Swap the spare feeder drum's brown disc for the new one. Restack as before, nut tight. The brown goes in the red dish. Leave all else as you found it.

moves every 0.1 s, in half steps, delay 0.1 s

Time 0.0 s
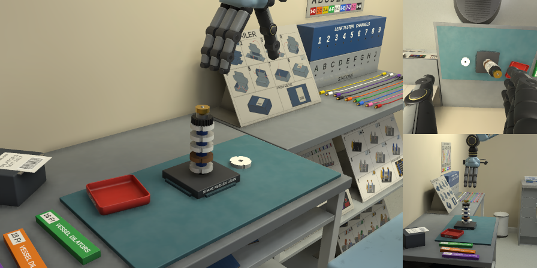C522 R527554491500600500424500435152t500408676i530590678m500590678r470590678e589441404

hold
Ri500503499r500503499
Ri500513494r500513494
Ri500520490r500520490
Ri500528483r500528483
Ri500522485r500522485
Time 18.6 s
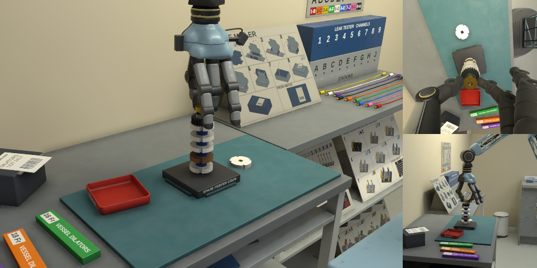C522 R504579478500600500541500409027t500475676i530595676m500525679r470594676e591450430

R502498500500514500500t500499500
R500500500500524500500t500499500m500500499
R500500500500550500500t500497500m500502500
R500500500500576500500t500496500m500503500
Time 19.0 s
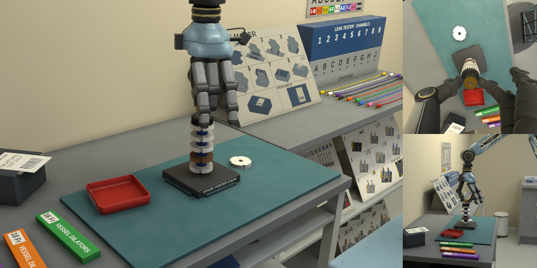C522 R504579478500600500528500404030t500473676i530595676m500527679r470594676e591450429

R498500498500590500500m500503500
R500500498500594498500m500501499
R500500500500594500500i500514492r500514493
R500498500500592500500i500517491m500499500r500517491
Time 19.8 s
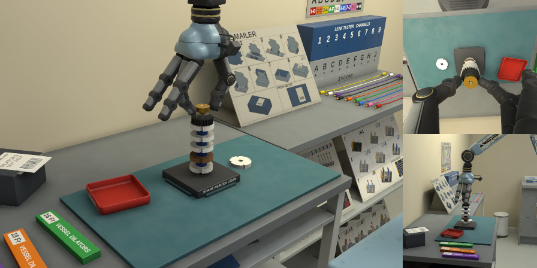C522 R504579478500600500413500451036t500470676i530617663m500529678r470619662e583447420

R500500498500588500500
R500500500498588500500r500504496
R500500500500588500500
R500500500500588500500r500502498
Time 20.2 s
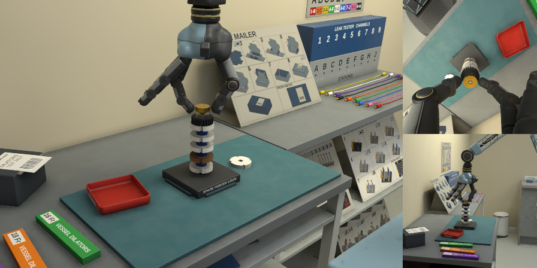C522 R504579478500600500402500522036t500470676i530625657m500529678r470622660e579446416

R500500498500588500500r500504496
R500498500500590500500
R500498500500590500500e493498493
R500500500500588500500
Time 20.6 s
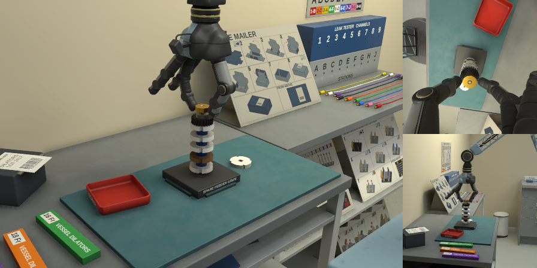C522 R504578478500600500436500577036t500470676i530624657m500529678r470622660e576446413

R500502500500588500500
R500500498500588500500
R500498498500588500500
R500500500500588500500
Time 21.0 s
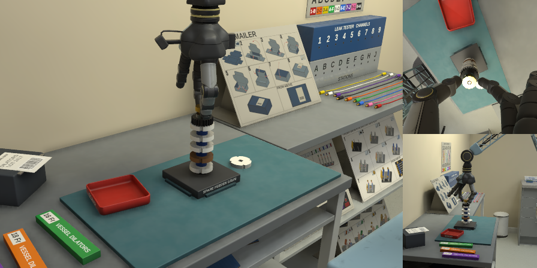C522 R504578478500600500488500599036t500470676i530624657m500529678r470622660e575446412

R500500500500590500500
R500500500500590500500
R500500500500588500500
R500500500500588500500
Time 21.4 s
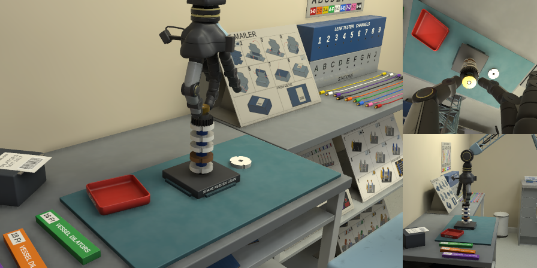C522 R504578478500600500558500581036t500470676i530624657m500529678r470622660e571446409

R498500500500588500500
R500500498500588500500
R500500500500588500500
R500500500500590500500
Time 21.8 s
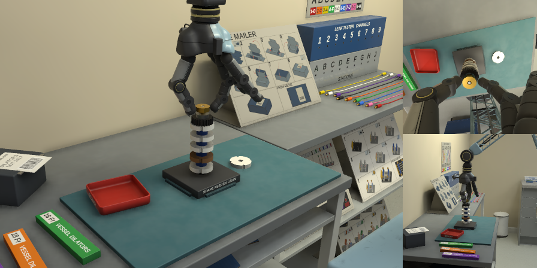C522 R504578478500600500596500530036t500470676i530624657m500529678r470622660e569446406

R500500500500590500500
R500500500500586500500
R500500500500558500500
R500500500500524500500
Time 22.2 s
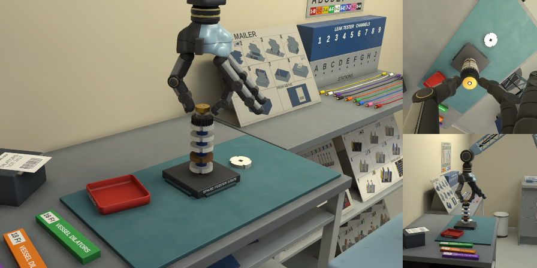C522 R504578478500600500597500475036t500470676i530624657m500529678r470622660e567446404

hold
hold
R500502500t500503500m500496500r500503497
Rt500506500m500493500
R502502500t500510500
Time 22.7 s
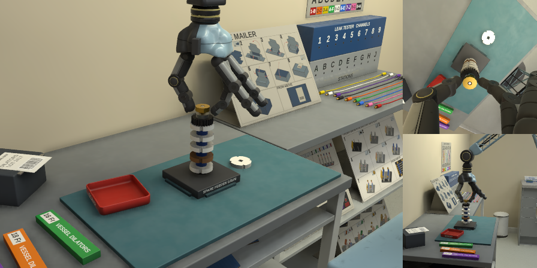C522 R504579478500600500596500471033t500471676i530624657m500527678r470621660e566446404

Rt500505500m500498500
Rt500506498i500499501m500489496r500502498
R502502500500494500500t500513494i500495504m500478491r500499501
R502502500500464500500t500519492i500491507m500470487r500495504
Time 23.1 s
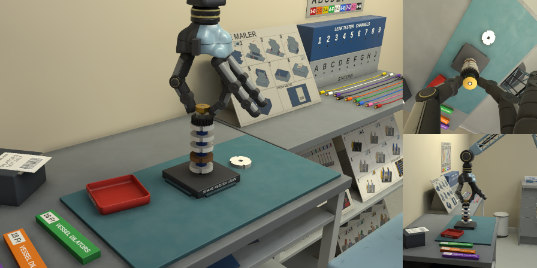C522 R504579478500600500596500471028t500474677i530624657m500525679r470621661e566446404

R500500500500430500500i500492507r500493505
R500498500500412500500t500519493i500492506r500492506
R500498500500408500500i500492506r500492506
R502498500500408500500i500492505r500492505
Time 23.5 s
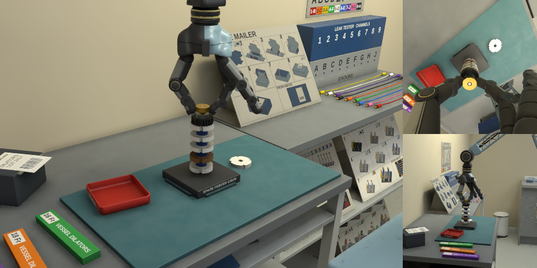C522 R504579478500600500598500521025t500474676i530614666m500523677r470612667e568446406

R502498500500408500500i500492505r500495503e519500516
R502498500500410500500i500493505
R502498500500410500500i500492504r500496502
R502498500500410500500i500496502r500495503
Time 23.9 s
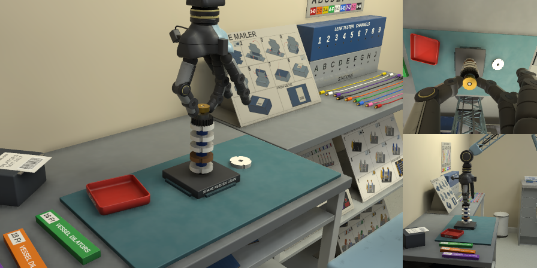C522 R504579478500600500570500572025t500474676i530606671m500522677r470606671e571446409

R502498500500410500500i500500499r500495503
R502498500500410502500i500497501r500496502
R504498500500408502500
R504498500500408500500i500494503
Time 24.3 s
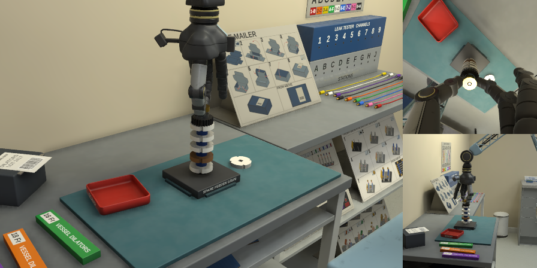C522 R504579478500600500503500600025t500474676i530600674m500522677r470600674e574446411

R502498500500410500500i500495502r500498501
R500498500500410500500
R502496500500410500500
R502498500500410500500
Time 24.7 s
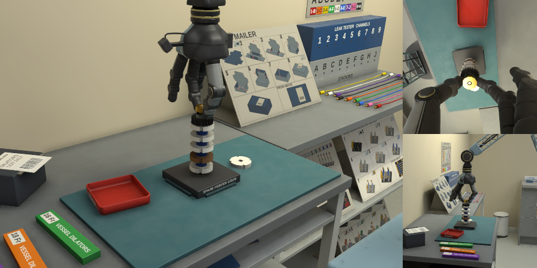C522 R504579478500600500447500585025t500474676i530595676m500522677r470598675e576446413

R502498500500410500500
R502496502500410500500
R502496502500410500500
R502496500500408500500
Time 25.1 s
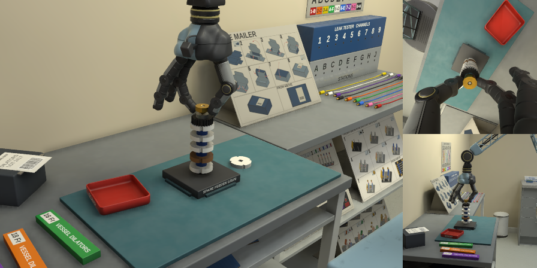C522 R504579478500600500403500526025t500475676i530594676m500523678r470598675e579447416

R502496500500408500500e520502518
R502498502500410500500
R502496502500410500500
R502496502502410500500
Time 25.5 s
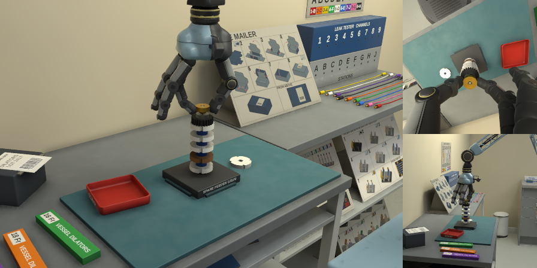C522 R504579478500600500405500468025t500475675i530594676m500523678r470598675e582447419

R502496502502410500500
R502496502500410500500
R502496502500408500500
R504496502500406500500
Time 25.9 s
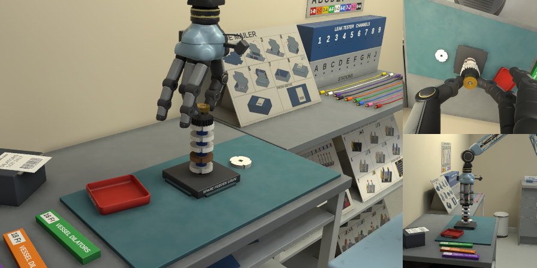C522 R504579478500600500452500412025t500475675i530594676m500523678r470598675e586448424

R504496502502406500500
R502496502502406500500
R502496502500408500500
R502496502500434500500
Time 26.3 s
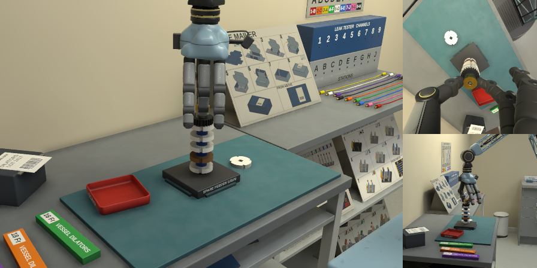C522 R504579478500600500511500401025t500475675i530594676m500523678r470598675e589449427

R504496502500470500500
hold
hold
Rt500516494m500474490r500499500
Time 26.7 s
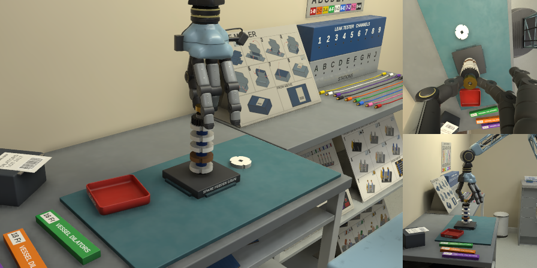C522 R504579478500600500541500409024t500475675i530594676m500523678r470598675e591450430

R502494502t500507497m500488496
Rt500499500m500499500r500501500
R502494502502506500500m500501500r500501500
R502496502502512500500
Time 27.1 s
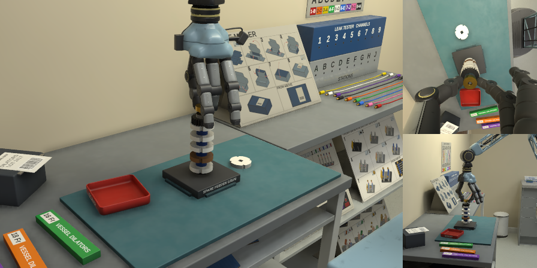C522 R504578478500600500539500408028t500474676i530594676m500525679r470598675e591450429

R500498500500524500500t500499500m500500499
R500500500500550500500t500498500m500500499
R500500500500578500500t500496500m500502499
R498500498500592500500m500502500
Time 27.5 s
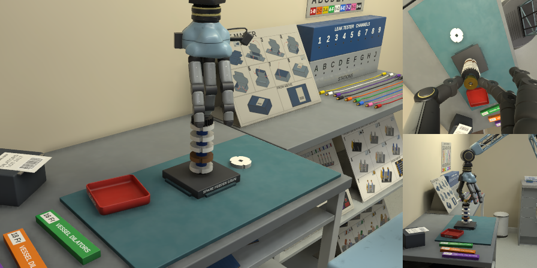C522 R504578478500600500505500400032t500472676i530594676m500527678r470598675e589449426

R498500500500594500500t500498500m500502500
R500500500500592500500i500509496m500501500r500507496
R500500500498592500500i500515492r500514492
R500500500498592500500t500499500i500517491r500515491
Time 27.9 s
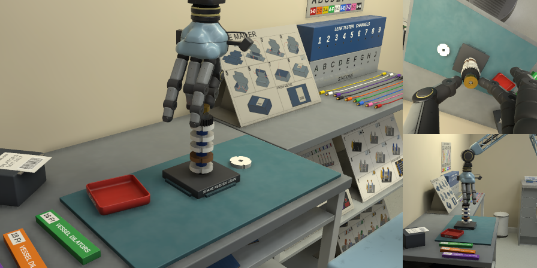C522 R504578478500600500448500415035t500470676i530599674m500529678r470601674e585448423

R500500500500592500500i500516490r500513491
R500500498500590500500i500515489r500508494
R500500498500588500500i500511491r500508493e491498489
R500500500500588500500i500508494r500508493
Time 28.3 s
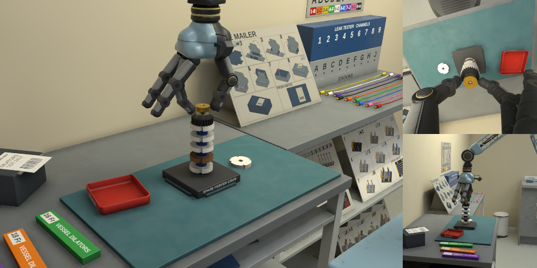C522 R504578478500600500406500466036t500469676i530619662m500529678r470617664e582447419

R502500500500588500500r500507494
R500500500500588500500
R500500500500590500500
R500500500500590500500i500501499
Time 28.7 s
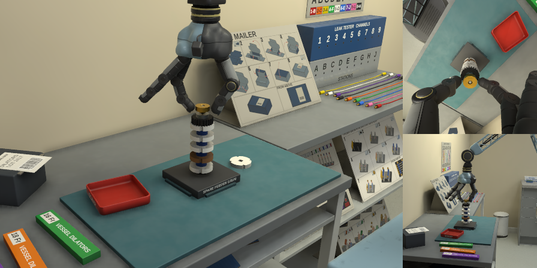C522 R504578478500600500407500538036t500469676i530623658m500529678r470625657e579446416

R500500498500588500500i500502498
R500500500498588500500
R500500500500588500500
R500500500500588500500
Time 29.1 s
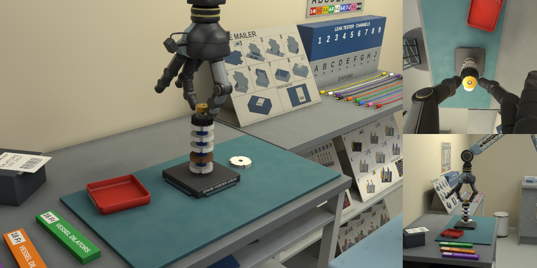C522 R504578478500600500443500582036t500469676i530623659m500529678r470625657e576446414

R500498498500588500500
R502500500500590500500
R500500500500590500500
R500500500500588500500
